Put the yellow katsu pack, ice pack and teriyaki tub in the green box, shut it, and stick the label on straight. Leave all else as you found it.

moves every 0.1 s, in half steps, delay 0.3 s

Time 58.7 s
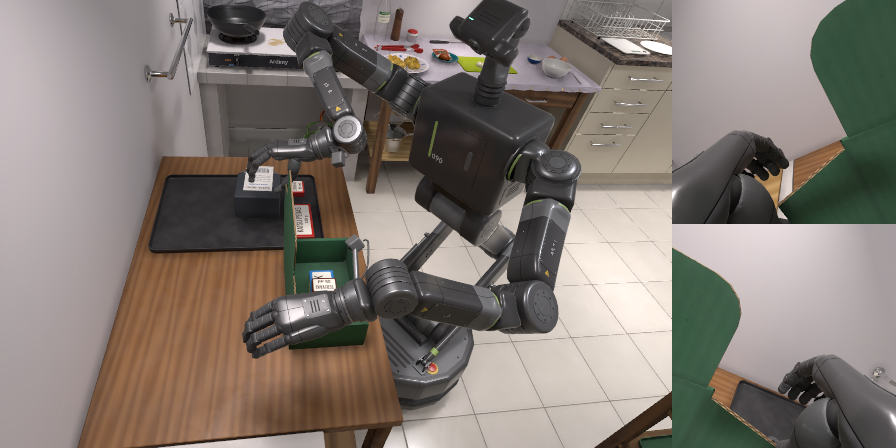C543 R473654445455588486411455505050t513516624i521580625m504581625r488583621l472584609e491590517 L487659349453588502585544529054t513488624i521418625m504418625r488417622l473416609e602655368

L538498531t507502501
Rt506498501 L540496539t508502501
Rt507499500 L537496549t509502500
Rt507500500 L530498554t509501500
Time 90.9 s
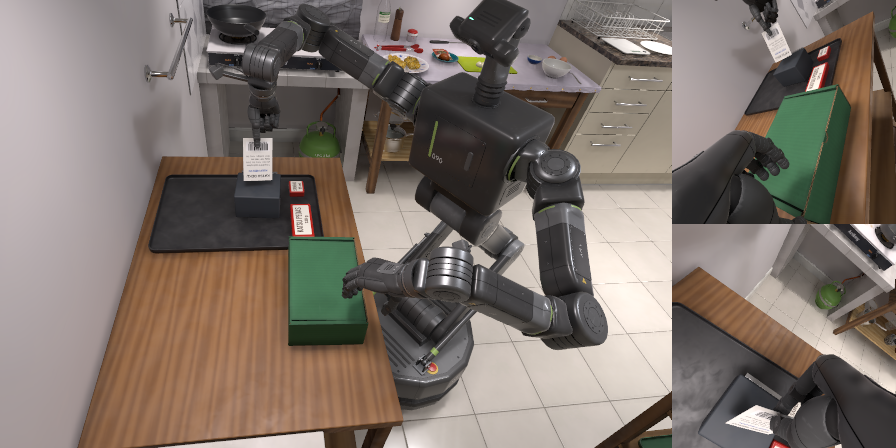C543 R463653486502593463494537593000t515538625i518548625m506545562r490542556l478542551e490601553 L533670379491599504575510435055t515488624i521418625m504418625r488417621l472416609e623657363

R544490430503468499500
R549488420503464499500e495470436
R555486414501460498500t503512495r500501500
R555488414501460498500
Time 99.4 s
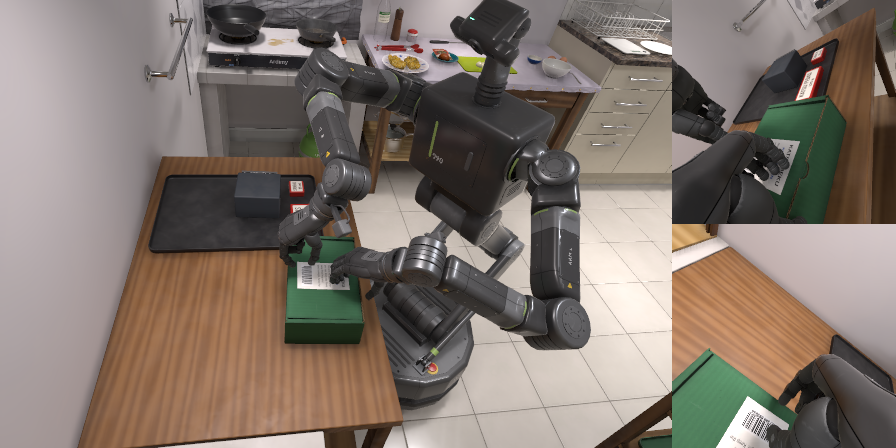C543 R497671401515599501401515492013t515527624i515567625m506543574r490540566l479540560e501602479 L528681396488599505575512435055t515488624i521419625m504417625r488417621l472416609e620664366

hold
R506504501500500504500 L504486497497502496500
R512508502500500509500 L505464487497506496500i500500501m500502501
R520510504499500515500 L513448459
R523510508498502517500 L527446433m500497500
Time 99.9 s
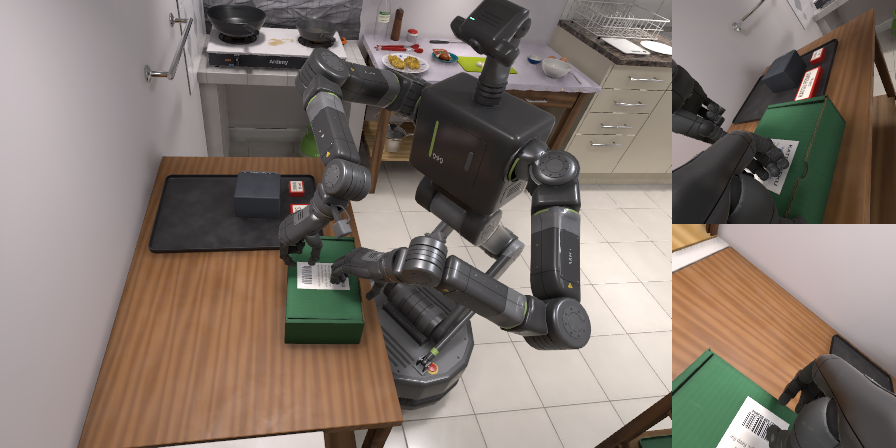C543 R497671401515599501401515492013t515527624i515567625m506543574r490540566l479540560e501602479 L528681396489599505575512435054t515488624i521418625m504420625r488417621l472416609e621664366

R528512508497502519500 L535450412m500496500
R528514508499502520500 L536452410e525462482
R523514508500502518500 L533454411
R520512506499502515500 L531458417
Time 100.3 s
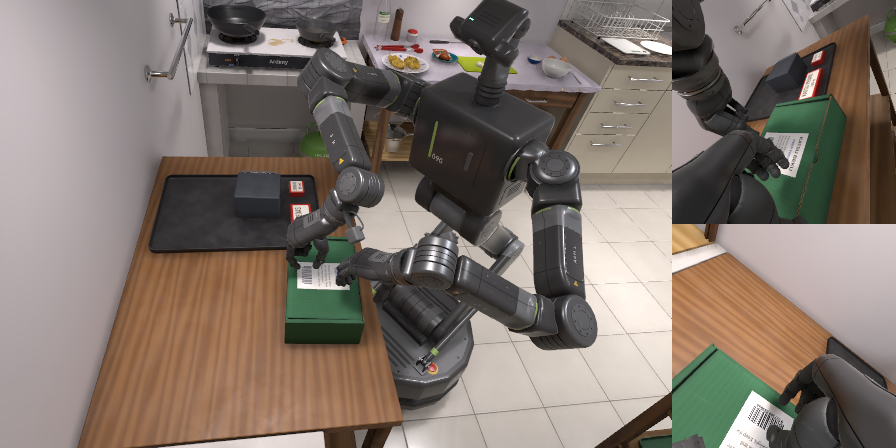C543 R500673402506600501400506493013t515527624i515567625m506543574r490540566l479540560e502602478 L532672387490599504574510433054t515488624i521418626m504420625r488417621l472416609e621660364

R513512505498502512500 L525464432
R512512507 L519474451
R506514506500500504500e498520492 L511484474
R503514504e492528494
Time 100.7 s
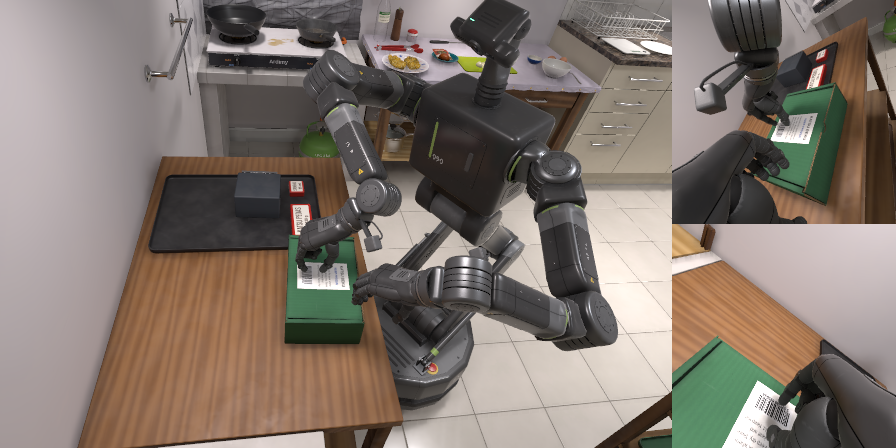C543 R504676402495600500400495494013t515527624i515567625m506543574r490540566l479540560e506601474 L537665371490599505574510433055t515488624i521418626m504418625r488417621l472416609e625653361

R501514503
R500512504
R498514504501502498500
R498514504500500496500
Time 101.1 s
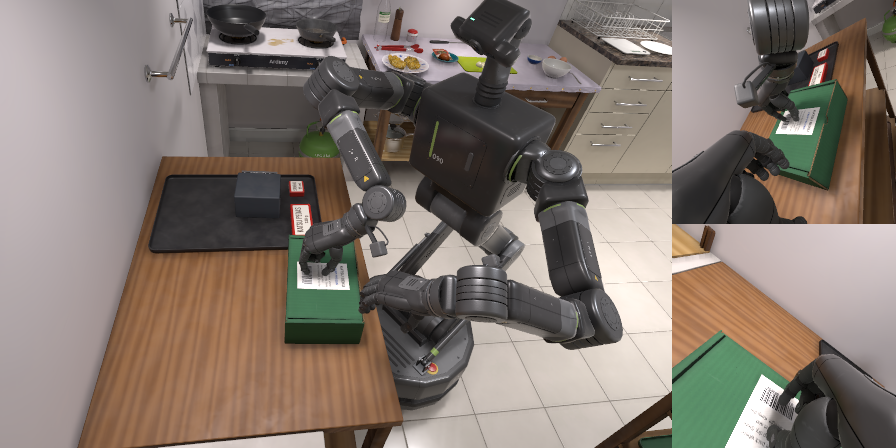C543 R505679403491600500401491494013t514527624i515567625m506543574r490540566l479540560e506604472 L540662364490599504574510433055t515488624i521418626m504418625r488417621l472416609e626651361

R496514503501500489500t501499501
R494512503501500485500
R494512503502500483500t502498501
R495512504502500483500t501502500i500498500
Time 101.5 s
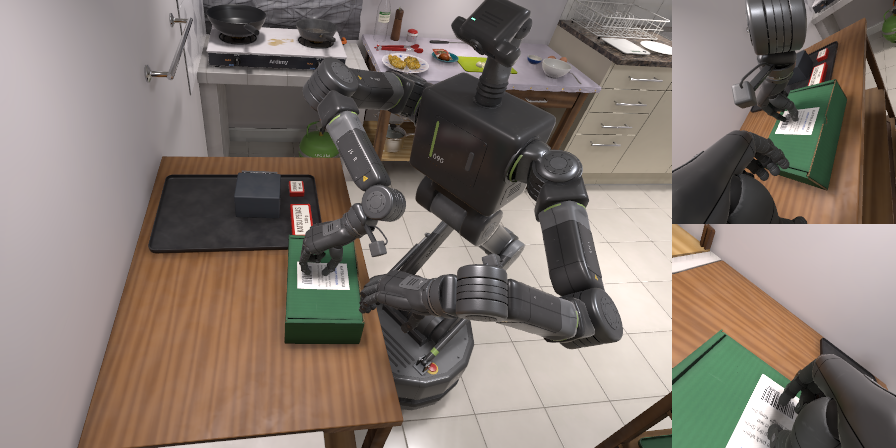C543 R505679403493600499400493495012t514528624i515567625m506543574r490540566l479540560e505605473 L540662365490599504574510433055t515488624i521418626m504418625r488417621l472416609e626651361

Rt501508498i501494499m500500498r500500498l500500498
Rt499500500i500503501m500501500r500500501l500499500
Ri499504501m500500501r500500501
Rt500496501i499505502
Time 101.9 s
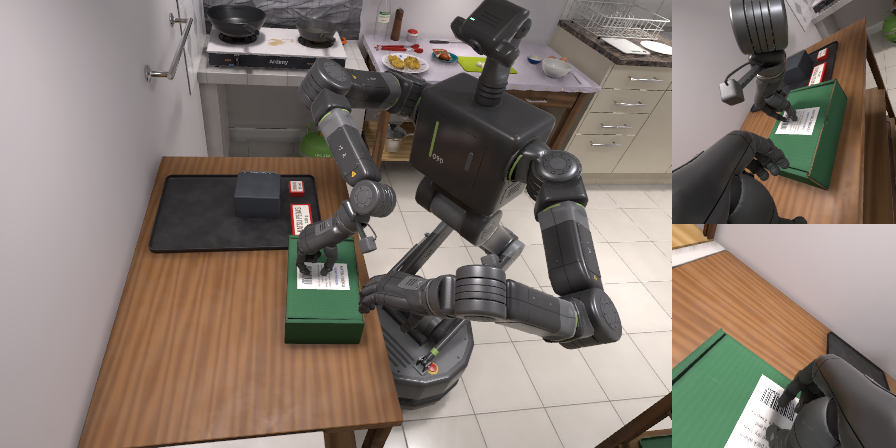C543 R504679403502600499400502495011t515527625i516564624m506543574r490540566l479540560e502606475 L540662365490599504574510433055t515488624i521418626m504418625r488417621l472416609e626651361

Rt500498500i499505502
R503498506t500493500i499511502 L500496500t500506500i500494500m500494500r500494500l500494500
R502472508t500488500i499519501 L503492495t500511500i500489500m500488500r500489500l501492499
R503448529502500496500t500484500i499526499 L504488488t500511500i500489499m500489500r500489500l501493498
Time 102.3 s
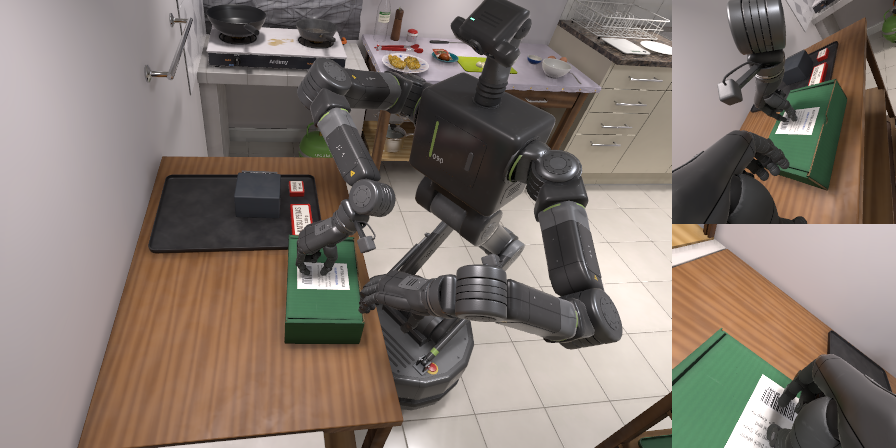C543 R504679403503600499400503495011t515528624i515564625m507543574r490540566l479539560e502606475 L540662365490599504574510433055t515488624i521418626m504418625r488417621l472416609e626651361

R509430559t500483500i500519499e484448551 L507484486l500495498
R517430588t500488500i500508500e479440570 L509482487
R519432601i501500500 L510482485
R519436601 L508486484
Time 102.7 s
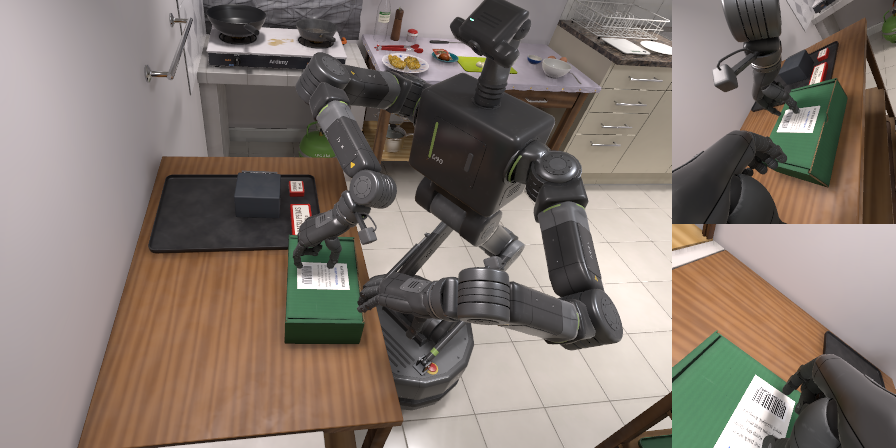C543 R505673405505600500400505495036t515514625i514587625m506543575r490540566l479539560e501604477 L540661362490599505574510433077t515499625i521407626m504407626r488406622l473409608e626650360

R516440597i500498500 L506488485
R515446587 L505490487
R511458569 L505490491
R507472547 L503492495
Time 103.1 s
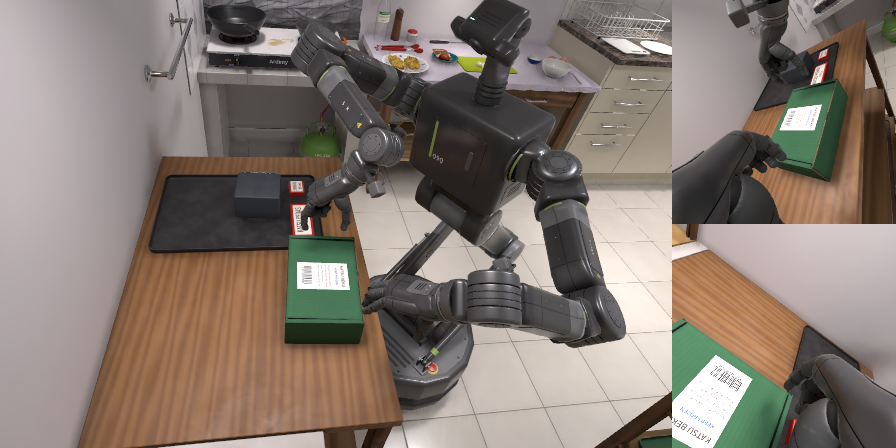C543 R509661424505600500400505495047t515505625i515590625m506543575r490540566l479539560e497593492 L542658359490599504574510433080t515501624i521406625m504406626r488405622l473407608e626649360

R503486524
hold
hold
hold
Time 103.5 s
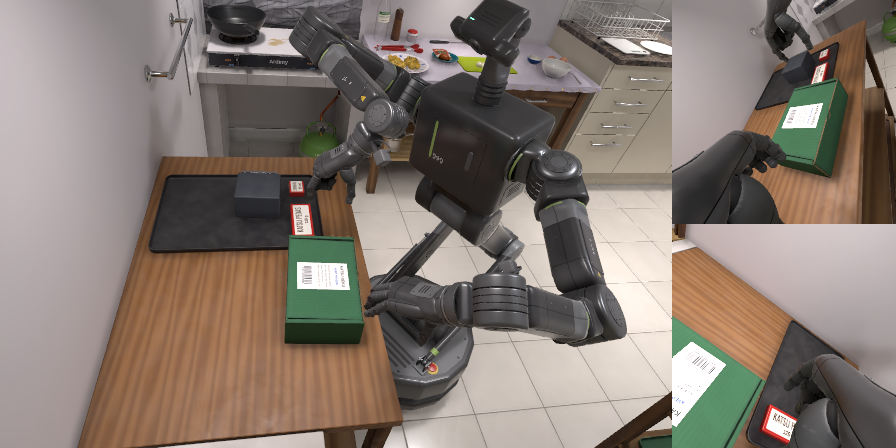C543 R510654435505600500400505495047t515505625i515589625m506543575r490540566l479539560e495588504 L543657357490599504574510433080t515501624i521406625m504406626r488405622l473407608e626648360

R501498503
hold
hold
R501498503
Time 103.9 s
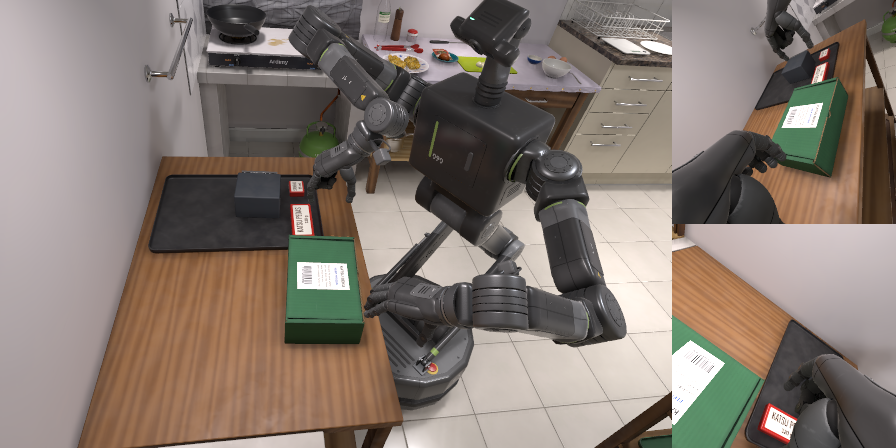C543 R511653436505600501400505495047t515505625i515589625m506543575r490540566l479539560e495588504 L543657357490599504574510433080t515501624i521406625m504406626r488405622l473407608e626647360

hold
hold
hold
hold
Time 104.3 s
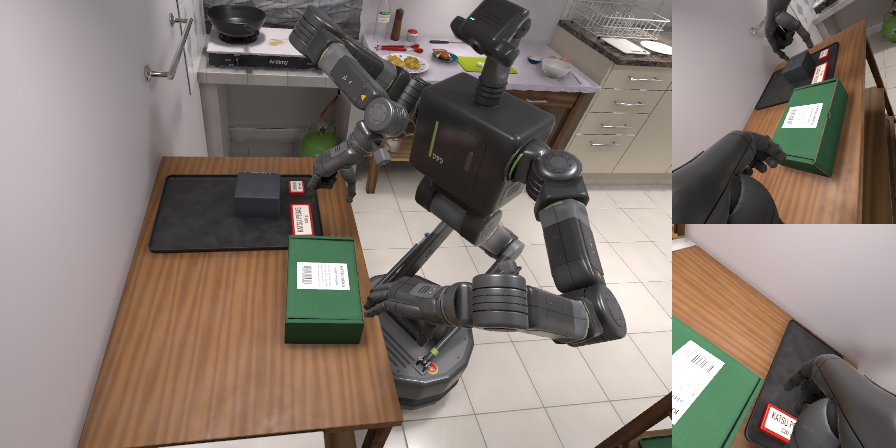C543 R511653436505600501400505495047t515505625i515589625m506543575r490540566l479539560e495588504 L543657357490599504574510433080t515501624i521406625m504406626r488405622l473407608e626647360

hold
hold
hold
hold
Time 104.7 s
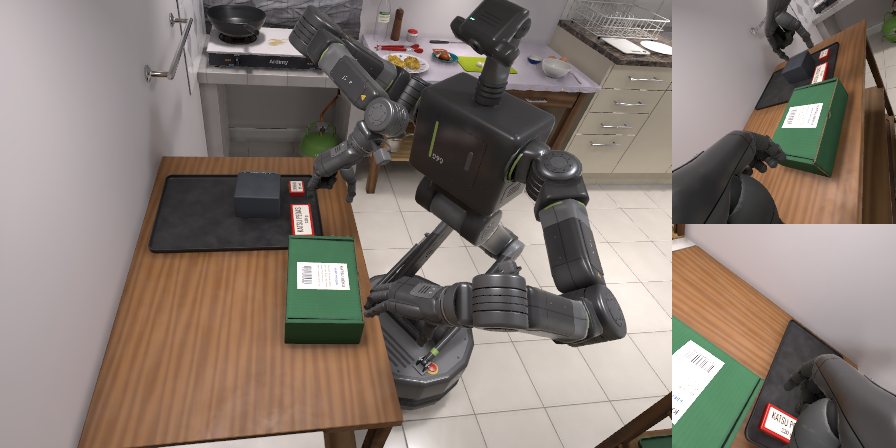C543 R511653436505600501400505495047t515505625i515589625m506543575r490540566l479539560e495588504 L543657357490599504574510433080t515501624i521406625m504406626r488405622l473407608e626647360

done
